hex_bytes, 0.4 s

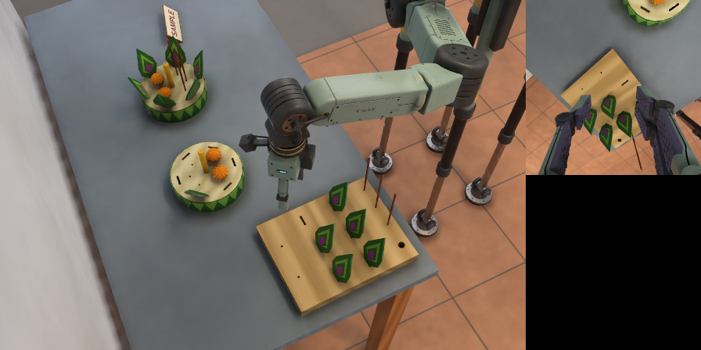R -16 951 575, -2 100 0, 25 0 97, 61. Base. Camera 1913, -6 84 54, 100 7 0

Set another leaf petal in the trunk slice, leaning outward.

5C37BD8A681B81B4577E6800800800
